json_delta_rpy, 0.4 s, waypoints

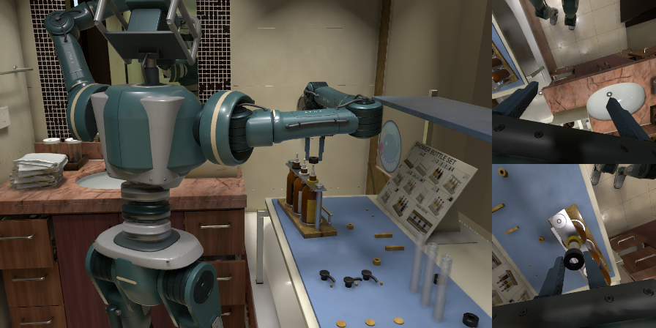R 438 -311 1113, 0 0 -100, -34 94 0, 30. L 346 231 1414, 0 0 -100, 0 100 0, 110. Base. Camera -816 -667 1462, 87 41 -28, 43 -90 0

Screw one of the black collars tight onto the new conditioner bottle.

{"right": {"position": {"x": 0.0, "y": 0.0, "z": -27.6}, "rotation": {"roll": 0.0, "pitch": 0.0, "yaw": -0.1}, "grip": 0.20}, "left": {"position": {"x": 0.0, "y": -0.3, "z": 0.0}}}
